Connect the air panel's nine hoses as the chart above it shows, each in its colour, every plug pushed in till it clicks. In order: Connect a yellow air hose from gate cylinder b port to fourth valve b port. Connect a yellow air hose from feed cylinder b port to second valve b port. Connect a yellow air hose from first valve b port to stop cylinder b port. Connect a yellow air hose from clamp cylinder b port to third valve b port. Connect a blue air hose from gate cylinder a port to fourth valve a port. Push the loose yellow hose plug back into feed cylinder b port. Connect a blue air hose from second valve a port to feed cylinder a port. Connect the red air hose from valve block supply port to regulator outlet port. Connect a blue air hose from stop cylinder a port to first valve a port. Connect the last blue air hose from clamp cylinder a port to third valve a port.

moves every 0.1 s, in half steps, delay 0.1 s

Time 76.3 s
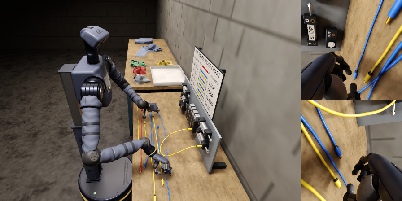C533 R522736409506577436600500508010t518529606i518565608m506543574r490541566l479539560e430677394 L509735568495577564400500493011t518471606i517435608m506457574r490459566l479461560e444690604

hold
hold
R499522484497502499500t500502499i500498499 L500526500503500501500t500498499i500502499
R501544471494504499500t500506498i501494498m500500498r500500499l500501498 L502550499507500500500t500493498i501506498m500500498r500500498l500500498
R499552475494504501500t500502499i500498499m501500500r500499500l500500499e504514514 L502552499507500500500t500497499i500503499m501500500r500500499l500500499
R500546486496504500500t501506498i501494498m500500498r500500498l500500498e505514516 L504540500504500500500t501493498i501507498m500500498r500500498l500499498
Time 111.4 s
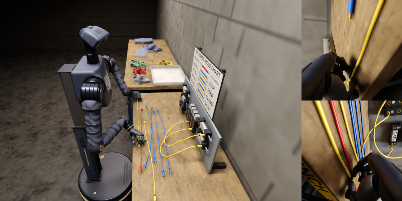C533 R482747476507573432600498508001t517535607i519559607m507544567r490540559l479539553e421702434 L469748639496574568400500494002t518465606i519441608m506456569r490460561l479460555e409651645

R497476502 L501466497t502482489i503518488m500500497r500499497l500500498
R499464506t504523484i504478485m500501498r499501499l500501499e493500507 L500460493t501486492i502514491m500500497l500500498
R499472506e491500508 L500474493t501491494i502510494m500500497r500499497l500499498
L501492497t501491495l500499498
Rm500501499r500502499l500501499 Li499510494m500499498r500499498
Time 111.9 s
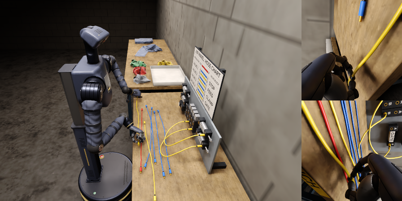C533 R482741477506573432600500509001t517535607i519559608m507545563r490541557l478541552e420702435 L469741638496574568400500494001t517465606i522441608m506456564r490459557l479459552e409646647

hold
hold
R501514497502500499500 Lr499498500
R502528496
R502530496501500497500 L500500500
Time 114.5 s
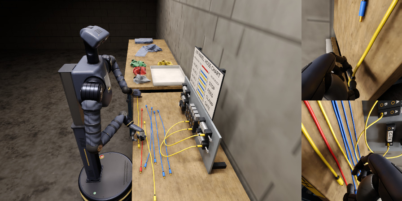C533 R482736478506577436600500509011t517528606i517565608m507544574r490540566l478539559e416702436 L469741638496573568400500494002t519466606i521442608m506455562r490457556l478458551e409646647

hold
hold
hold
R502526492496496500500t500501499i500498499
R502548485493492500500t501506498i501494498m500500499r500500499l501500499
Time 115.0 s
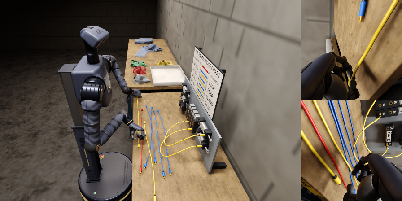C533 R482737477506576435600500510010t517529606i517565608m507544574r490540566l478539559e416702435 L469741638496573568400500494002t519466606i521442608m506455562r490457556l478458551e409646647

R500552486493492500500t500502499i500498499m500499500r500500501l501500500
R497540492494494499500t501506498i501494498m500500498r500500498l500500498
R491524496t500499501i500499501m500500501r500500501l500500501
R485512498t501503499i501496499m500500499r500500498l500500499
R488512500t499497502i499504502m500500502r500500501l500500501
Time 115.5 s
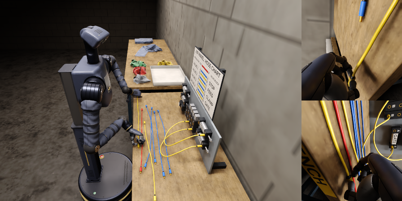C533 R481746475510573433599500514003t518533605i518560607m507544573r490540565l479539559e415701433 L469741638496573568400500494002t519466606i521442608m506455562r490457556l478458551e409646647

R496516500
R500512500
hold
Rt501499501i500503501
Ri499503501
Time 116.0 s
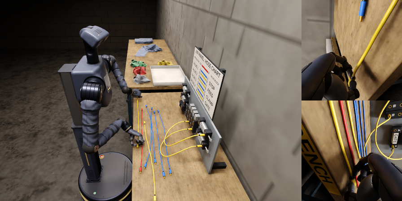C533 R480748475510573433599499514006t517532606i518562607m507544574r490540566l478539559e414701433 L469741638496573568400500494002t519466606i521442608m506455562r490457556l478458551e409646647

Rt501503501i500498501
Rt501504501i500496501
Lt503490495
Rt501500500i500498500
Rt502507496i502492496m500500498r500500499l501500499
Rt503516491i503485491m500500497r500500497l501500497
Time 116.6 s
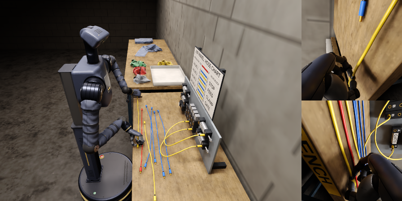C533 R480748475510573433599499514003t517534607i518560608m507544574r490540566l478539559e414701433 L469741638496573568400500494002t521466606i521442608m506455562r490457556l478458551e409646647

Rt504523486i505479486m500500497
Rm500500497r500500497
R496504500m500500497r500500497l501500498
R496494498t504522485m500500497l501501498
R498484497i505478486m500500497r500500497l500501498
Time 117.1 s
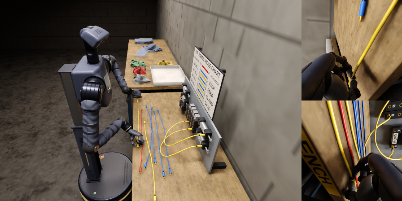C533 R480748475510573433599499514001t517535607i518560608m507544569r490540561l479539556e414701433 L469741638496573568400500494002t521466606i521442608m506455562r490457556l478458551e409646647

R499470503t503521486i504480487m500500497r500500497l500500498
R500462507t502517489i504484490m500500497l500500498
R499474506t501513492i502488493m500500497r500501497l500501498
Rt501511493i502490494m500500497l500501498
R500500500
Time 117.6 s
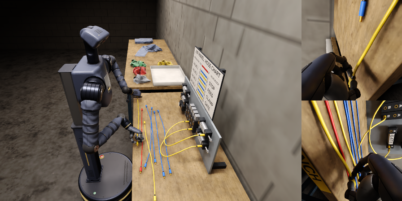C533 R480741476510573433599500514002t518535607i518559608m507544565r491540557l479540552e414701433 L469741638496573568400500494002t521466606i521442607m506455562r490457556l478458551e409646647

Rm500501498r499501499l500501499
R503494501e509500499 L502494499
R509468504e514500503 L510468496
R519438507r500502499e503504520 L520438494
R530418514e486510549 L531418490
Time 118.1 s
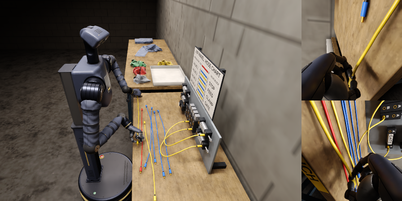C533 R481736477510573433599500514002t518534607i518559608m507545562r490542556l478542551e415702435 L471736638496573568400500495002t521466606i521442607m506455562r490457556l478458551e410642648

R537410517497500499500t501513493i502489494e494514565 L540410485504500502500
R544410522492500498500t502515491i503487492 L547410478509500506500
R548414524485500498500t501517490i503485491 L552416470514500510500
R550426528479496497500 L554426466521502515500
R546438528475490497500t501512493i502489494l500501499 L550436464527508516500
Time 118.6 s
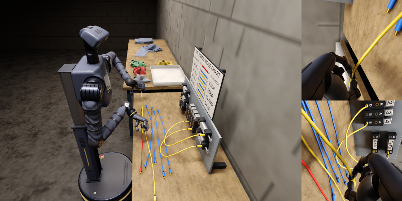C533 R492713482511568427599500514002t518534607i519559608m507545562r490543556l478542551e423705452 L482713632493568573400495495002t521466606i521442607m506455562r490457556l478458551e414642648

R543446527473484495500t501511494i501490495 L549444462529512517500t500489494i500511494
R543450527473480495500 L548450460531514516500
R548452531475478494500i502490494 L553452453527518514500t500490495i500510495
R556454536478474495500e560490510 L559452444524524511500e559546470
R559458538485470498500e559488503 L563456439518528506500i500509495e557530474
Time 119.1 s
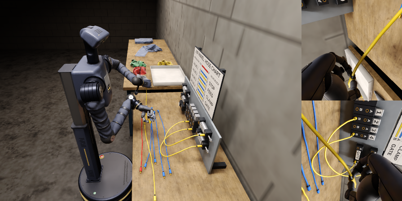C533 R505698490526548417595501531002t517534607i518559608m507545562r490543555l478543550e439703458 L497697622496546589402481505003t521466606i520442608m506455562r490457556l478458551e427659641

R560462540490466499500t502512493i503489494l500499501 L566460435508532502500
R558468539494464499500t502515491i503486492e550486493 L565464434502536499500t500488494i501510494
R555474539498464501500t502517490i502484490e552484484 L562470433500538500500
R554482537499464503500t503519488i502483488e546484483 L560478437500538500500t500486492i503512493
R556488536499464503500t503521486i503481486 L560484437499536498500t500483490i503514491
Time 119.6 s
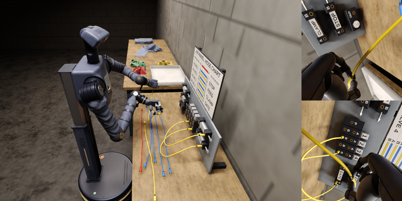C533 R522689501552542425581504558002t517535607i520559608m507545562r490543555l478542551e453699456 L515688604523541588408478534003t521466607i518442607m506455562r490457556l478458551e439663635

R556494536499464503500t503523485i503479485 L558490438499536498500t500481488i502516489
R552498534501464502500t504523484 L556494439499538498500t502480488i499519487
R551504532501464502500 L554498443499538498500t503478486i502521485
R551508532498464501500 L552504444500538500500i504520485
R550514530498464501500 L553508446498538501500
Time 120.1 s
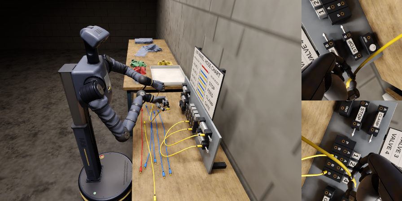C533 R537688512572542445558507581002t518535607i519559608m507545562r490543555l478542551e461695451 L532686587551540576425479562002t520466607i519442608m506455562r490457556l478458551e446664632

R549520529499464503500 L553512448497536499500t502478485
R549526526501464502500 L550516452497536499500
R548530524501464502500 L550522455498538501500
R544534522499466503500 L548524460495538503500
R540536519500468504500 L543528466490536506500
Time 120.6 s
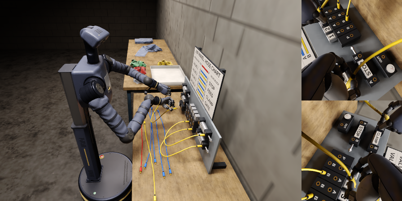C533 R551694520585542470529509595002t518535607i519559608m507545562r490543555l478542551e469689444 L547690573573541554450479584001t522465607i518443607m506455562r490457556l478458551e451663629

R537538517501472509500 L538530474486532511500
R532538513502476515500 L535530480483530515500
R531538509503478524500 L531530485481528519500
R530538507502482529500 L528530487481524519500
R528538506502484529500 L527528490481522519500e538446500
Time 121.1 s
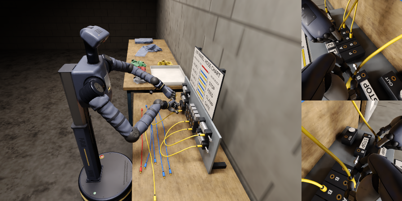C533 R560705525584554490505510599002t519535607i519558608m507545562r490543555l478542551e479680440 L556698566579556526477487597001t522465607i518443607m506455562r490457556l478458551e458655630

R523538507502486529500 L524528492484520520500t499479485i504519487
R524540504501490528500 L525530499486514518500
R524548504499494524500 L526538500487510517500t499480486i504518488e533490477
R523550502498496520500t502522485i504481486 L525538499488506515500t498482488i503516489
R518544503500498512500i504480486 L515536498t497487492i502513493m500499499r500499499l500499499
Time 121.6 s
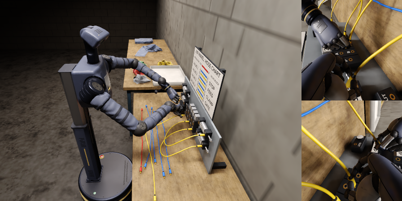C533 R567717527569573497493510599002t519535607i519558608m507545562r490543555l478542551e487672445 L564707564571570507492498600001t521465606i519442607m506455562r490457556l478458551e467648625

R511528503500500504500t502523483i504479485 L509522499498500504500t497491494i502509495
Rt502520487i504482488 L502508499498500501500r500500499
R497500499t501516490i503486491m500501499r500501499l500501499
R497500499t500511493i502490494
hold
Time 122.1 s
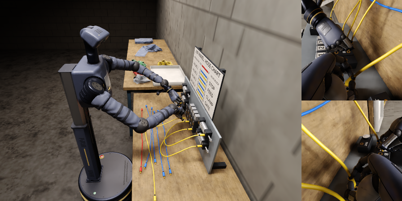C533 R569722527566575497493510599002t519534607i518558608m507545562r490544555l477542550e488672447 L565711563569572505493500600002t517465606i520442608m506454561r490457555l478457550e468651624

Rl501500500
Rm500499501r500499501
R500498500 L502500499499498503500
R504498500500498500500 L508506502499494510500
R506498499500496500500 L511508503500490514500t502491496m500501501r500500501l500501501
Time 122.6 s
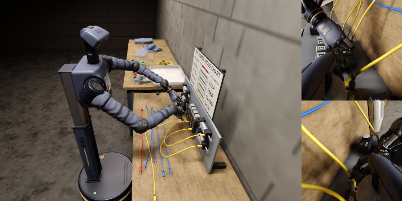C533 R569722527566575497493510599002t518534607i520559608m507545562r490543555l478542550e488671447 L566712563568573505492500600002t517465606i520442608m506454561r490457555l478457550e469651623

R506498499 L511506503500492512500
L510502501
R503498501 L507500500
R506498501 L506500499
R507498500 L507500500
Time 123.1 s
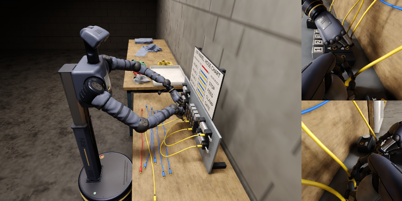C533 R570722527566575498491510599002t518534607i520559608m507545562r490543556l478542550e489671448 L568713564563577508487500599002t517465606i520442608m506455562r490457556l478458551e471650620

R509500499 L507498500499500503500
R509500499 L507492500498500508500
R507500500499500503500 L507488500499500513500
R507498500500500507500 L506486501498500515500t503489495i501511493
R508496502499500510500 L506488501498500515500t502486493i501513491l501500500
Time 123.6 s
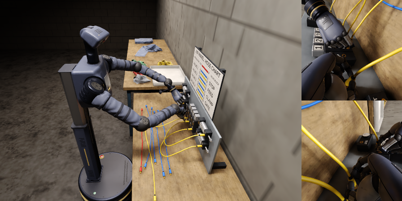C533 R572722527565576498491510599002t518534607i520558608m507545562r490543556l478542550e490669450 L569712564557582507488500599002t518466606i520442608m506455562r490457556l478458551e474650618

R507496500500502507500t502513493i501488493l500499501 L504492500t502484491i501515489
R504498500t502515492i502486492 Lt502482489i501518487
Rt502518490i503484490 L503496501t503480488i502519486
Rt502520488i504483489 Lt504478487i504521485
Rt502522486i504481487 Lt504478486
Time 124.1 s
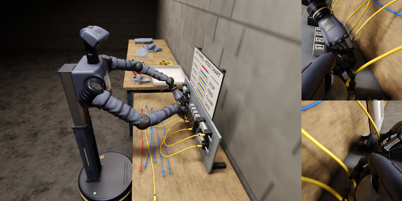C533 R572722527562579498491510599002t519534607i518558608m507545562r490543556l478541551e491668451 L569711564552585506488500599002t518465606i519442608m506455562r490457556l478458551e475649617

Rt503524484i505480485
L498498504
L492498503
Rt502523484 L485500502
L482498502
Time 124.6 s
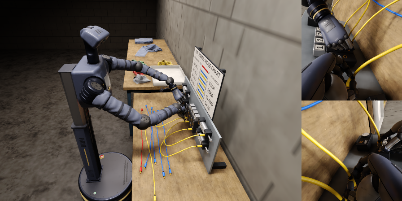C533 R573722527562579498491510599002t519534607i518558607m507545562r490543556l478541551e491668451 L568711563553585506488500599001t520465606i518442608m506455562r490457556l478458551e474649618

L486500500t501482489i504517488r500500499
Rt501520487i504482488 Lt500486492i503513491m500499499r500499498l500499499
Rt501516490i503486491m500501499r499501499l500501499 Lt499491495i502509494
Rt501517490i503485491 Lr500500499
Rt501520487i504482488m499500500l501500500 Lr500501500
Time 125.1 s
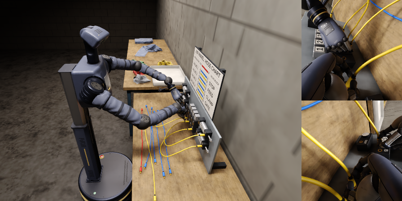C533 R573722527562578498491510599002t519534607i519558607m507545562r490543555l477542550e491668451 L566711564553585507488500599002t520466606i518442608m506454562r490456555l478457550e473648620

Rt502522485i504480486m500500501 L502502499500506500500
Rt502523484r500500501 L503504498500514500500
L502506496501516502500
L504506495500516500500
L505504497498510501500
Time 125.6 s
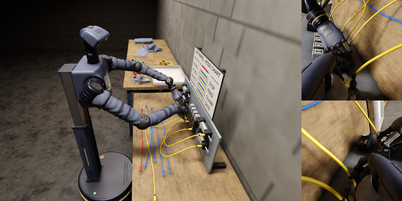C533 R573722527562578498491510599002t519534607i519558607m507546563r490544556l478542551e491668451 L567712563553585502497500600002t520466606i518442608m506454561r490457555l478457550e474651617

L507502500
L508498502t499491495m500501501r500500501l501501501
L507500500e507492496
L509498499
L509498499
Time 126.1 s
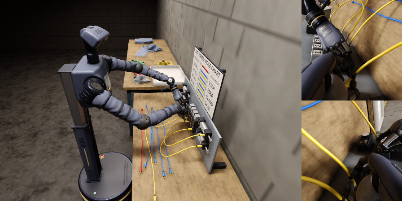C533 R573722527562578498491510599002t519534607i519558608m507546563r490544556l478542551e491668451 L569712563553585500500500600002t519466606i518442608m506455562r490457556l478458551e475651615

L507498500
L506494501
Rt501520487i504482488r500500499 L506490501t499488494i502511493
Rt501519488i504483489 L507490503t499486492i503513491
Rt501521486i504481487 Lt499483491i503515490
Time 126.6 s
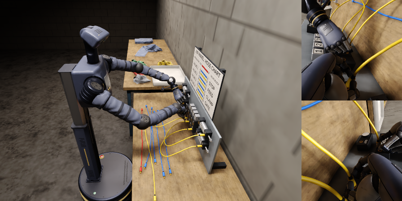C533 R573722527562578498491510599003t519534607i518558607m507546563r490544556l478542551e491668451 L569711563552585500500500600002t520466606i518442607m506455562r490457556l478458551e476650614

Rt502523484i505479486 Lt500481489i504517488
Lt500479487i504519486
Lt500478486i504520485
Ri505479485 L503496501
L498496501
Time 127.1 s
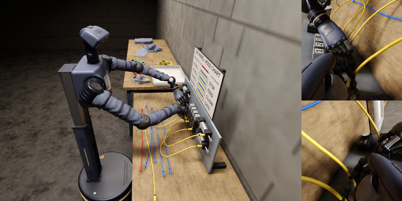C533 R573722527562578498491510599002t519534607i518558608m507546563r490543555l478542551e491668451 L570711563552585500500500600002t520466606i519442608m506455562r490457556l478458551e476650614

L493498500
L485500498
L480498498
L486498500t500480487i504519486
Lt499484490i503516489m500499499r499499499
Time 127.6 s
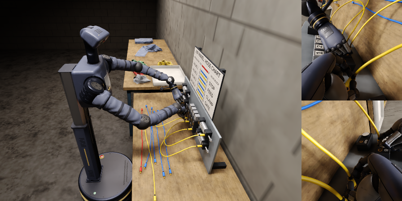C533 R573722527562578498491510599002t519534607i518558608m507546563r490543555l478542551e491668451 L567711563553585500500500600002t519465606i519442608m506455562r490457556l478458551e474650617

Lt498489493i502512492r499499498l500499499
Rt501521486i504481487 Lt499491495i502510494r500499499
Rt502523484i505479485
Lm500500501r500500501l500500501
Rt501520487i504482488 L498506501500496500500
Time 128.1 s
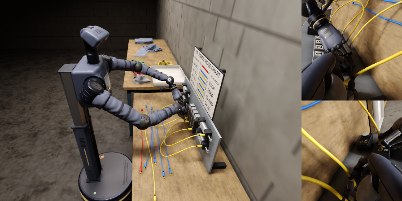C533 R573722527562578498491510599002t518534607i518558608m507546563r490543555l478542551e491668451 L567711563553585500500500600002t516465605i520442608m506454562r490456555l478457550e474650617

Rt501519488i504483489 L498510501500492500500
Rt501521486i504481487 L501508502
Rt502523484i505479485 L506504501
Rt501522485i504481486 L509502499
Rt500518489i503484490m500500499l500501499 L509500499
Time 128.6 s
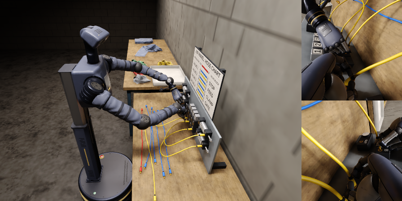C533 R573722527562578498491510599002t518534607i519558608m507546563r490543555l478542551e491668451 L567713564553585502496500600002t516465605i520442608m506454562r490456556l478458551e474651617

Rt500513492i502488493 L509498499
Rt500511493i502490494 L508498502t503492497r500501500
Rt500512493i502489494 L507496500
Rt500511494i502490494m500500501l500499501 L507492500t503489495i501512491
L507488500t502487494i502514490
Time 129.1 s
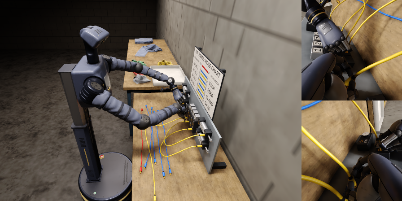C533 R573722527562578497491510599003t517534607i519559608m507546562r490544555l478542550e491668451 L569712564552585501497500600002t518465606i520442608m506454562r490457556l478458551e475651616

L508488502t502484492i502516489
Lt502482490i503518487
L507494503501498497500t501480488i504519486
L507496503t501479487i505520485
hold
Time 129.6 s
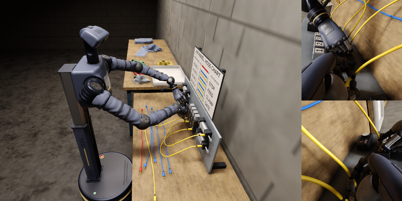C533 R573722527562579498491510599003t517534607i518559608m507546563r490544555l477542551e491668451 L569711563553585502496500600002t520465606i519442607m506454562r490457556l478458551e475650616

hold
L498496501
L491496501
Rt501512493i502488493l501500500 L485500498
Rt501514492i503486492 L482502497t500483490i504517488
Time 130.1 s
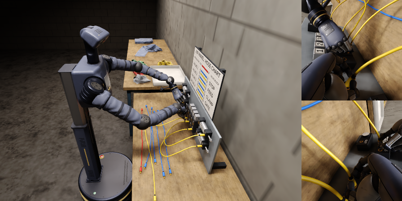C533 R573722527562579498491510599003t517534607i518559608m507546563r490544555l477542551e491668451 L567711563553585502496500600002t520465606i518442607m506454562r490457556l478458551e474650618

Rt502517490i504484490 L487500499t499487493i503513491m500500499r500499498l500500499
Rt502519488i504482488 Lt498491496i502510494
Rt503521487i505481486 Lr500500499
Rt503523485i505479485 Ll501500500
hold
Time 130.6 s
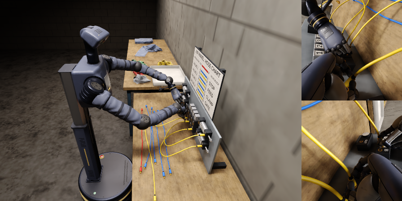C533 R573722527562579498491510599003t518535607i518559608m507546563r490544555l478542551e491668451 L566711563553585502496500600002t518466606i518442608m506454562r490457555l477458550e473650619

L503504501
L506512501500504500500
L507514500500506500500
L507508500
L507502500
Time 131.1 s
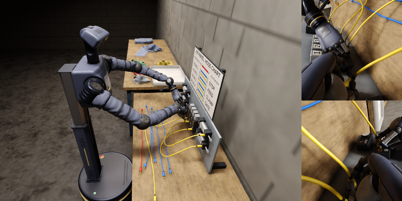C533 R573722527562579498491510599002t518535607i518559608m507546563r490544555l478542551e491668451 L567713563553585501499500600002t518466606i518442608m506454562r490457555l478458550e474652617

L507500500
L509500499
L510498501
L508496502
L506492501
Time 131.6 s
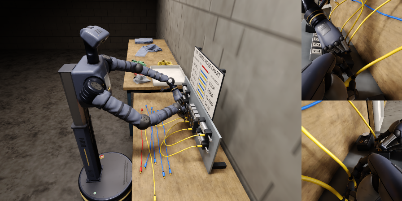C533 R573722527562578498491510599002t518535607i518559608m507546563r490544555l478542551e491668451 L569713564553585501499500600002t518466606i518442608m506454562r490457555l478458550e475652615

L504488500t500490495i502511492m500501501r500500501l500501501
Rt502520488i504481487 L504486500t501487494i503513491
Rt501515491i503485490m500500499r500500499l500501499 L504488500t501485492i504515489e506488501
Rt501511494i502489493 Lt501483490i504517488
L504494502500500500500t501480488i505519486
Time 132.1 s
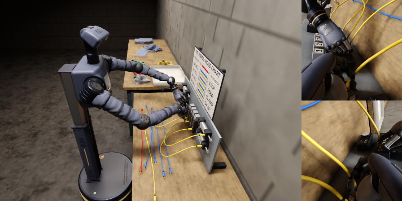C533 R573722527562578498491510599003t518534607i519559608m507546562r490543555l478542550e491668451 L569711563553585501499500600002t519466606i518442607m506455562r490457556l478459551e475650615

Rr500500501l501500501 Lt501478487i505520485
Rm500500501
R504500500499500498500l501499501
R511500498500498493500
R518498498501498487500t501513493i503487492
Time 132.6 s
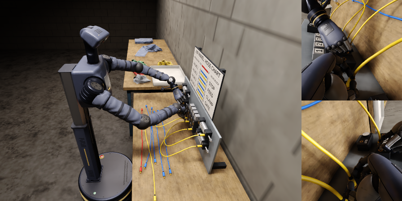C533 R573722527563577498491510599003t519534607i518558607m507546563r490543556l478542551e491668451 L569711563553585500499500600002t519465607i518442608m506455562r490457556l478459551e476650615

R523498495502498485500t500516491i503486491
R523500495501500487500t500518490i504484490
Rt500520488i504482489
Rt500522486i504480487
Rt500523485
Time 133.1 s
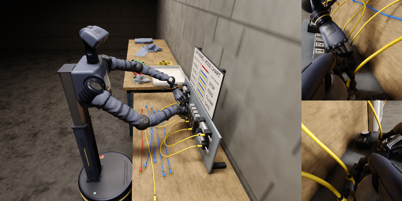C533 R575722527569572499491510599003t520534607i519558607m507546563r490543556l478542551e490669451 L569711564553585500499500600002t519465607i518442608m506455562r490457556l478459551e476650615

hold
R507502496t499514493i502488494
R494504499t500501500i500498500
R483506499500500500500t500498500i499501500
R468508499i499501499
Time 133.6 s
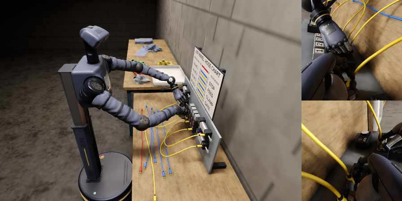C533 R574722527570572499491510599003t519534607i519559608m507546563r490543556l478542551e489670449 L570711564553585500499500600002t519465607i518442608m506455562r490457556l478459551e476650615

R468506499
R483502499
R496498500t499501500m500499504r500499502l500499501
R498500501i500501501m500498507r500498506l501498505
Rt498501500m500498507r500499504l500499504
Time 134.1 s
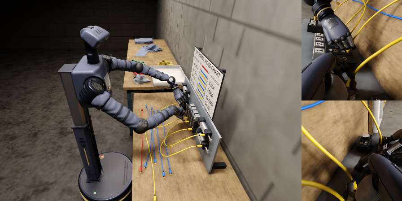C533 R570722527570572499491510599004t519533607i518560607m507544566r490542558l478540552e487672447 L570711564553585500499500600002t519465607i518442608m506455562r490457556l478459551e476650615

Rm499499507r500498506l501499506
Rr500499505
Rm500500502l501499504 Lt500479486i505521484
R498500501m500500502l500500502
Rr500500501l500500501
